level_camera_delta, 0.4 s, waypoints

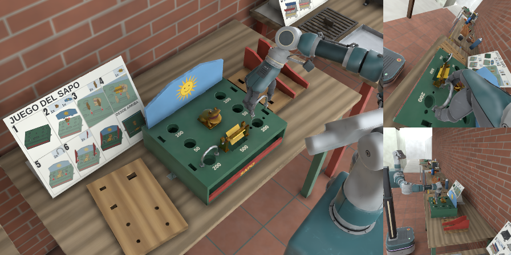R 205 951 893, 1 100 1, -80 1 -61, 61, tips 16 7 125, 23 89 125, 6 77 125, -10 43 56, -22 42 51. Base. Camera 1152, -1 77 64, 100 1 0

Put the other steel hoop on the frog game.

R503539504501501500485t500511499i499490500m500500500r500500500l500500500 B500500500
